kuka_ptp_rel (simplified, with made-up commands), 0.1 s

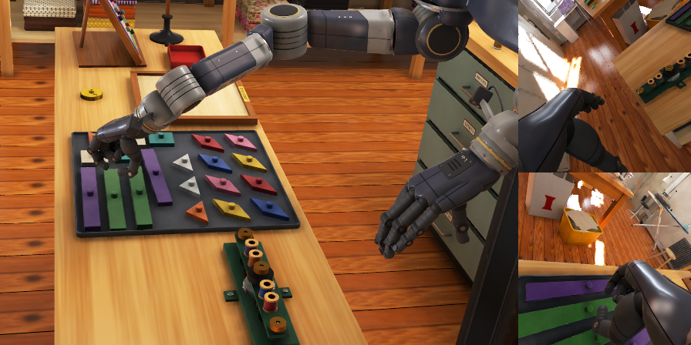R joints 12 83 -95 47 47 -73 82, 709 -168 66, 4 -4 -100, 79 -61 6, 10, tips 17 29 107, 18 65 108, 6 43 74, -10 40 66, -21 39 59. L joints -94 -67 143 127 80 -112 21, 335 348 251, 0 0 -100, -100 0 0, 96, tips 15 12 123, 21 -106 124, 4 -106 125, -13 -107 122, -28 -104 102. Torso joints 548. Base. Camera 812 1149 827, -25 -84 -49, -97 23 10

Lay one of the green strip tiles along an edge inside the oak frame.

R: PTP_REL {A1 -0.19, A2 -0.96, A3 -0.14, A4 -0.58, A5 -0.64, A6 0.79, A7 0.37}
R: GRIP(9.7)
